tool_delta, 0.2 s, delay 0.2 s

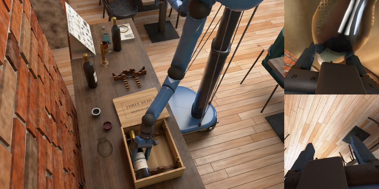R 174 1103 1855, 11 98 16, -84 1 54, 91. L -13 1202 480, -22 72 -66, 85 48 24, 73. Base. Camera 1264, 0 79 61, 100 0 0

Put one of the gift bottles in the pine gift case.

R507501500500500500500 L500500494500499501515 B500500500
